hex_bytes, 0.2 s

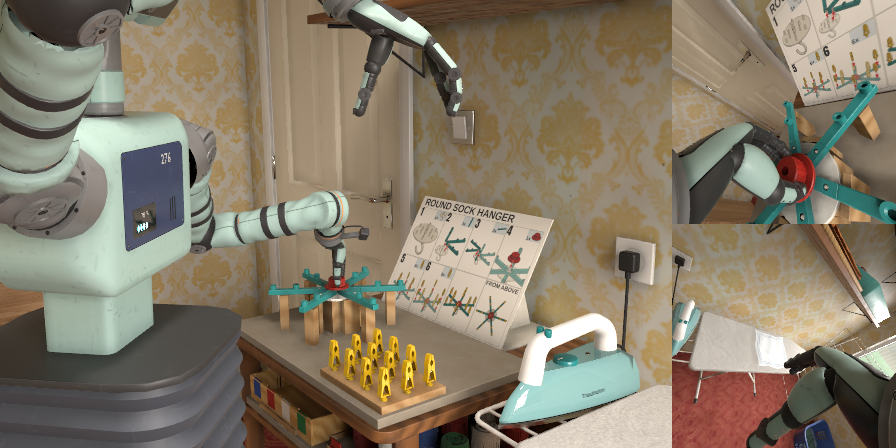R 74 30 759, 0 100 0, 98 0 -20, 81, tips 13 -10 103, 18 89 104, 3 90 105. L -7 436 1501, 0 100 0, -8 0 -100, 35, tips 13 -15 105, 18 -63 105, 3 -62 105. Base. Camera 567, -1 20 98, 100 3 0

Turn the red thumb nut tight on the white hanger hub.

800800800800800800000800800800800800800800800800800800800800800800A96801808801800836800800829800800800800
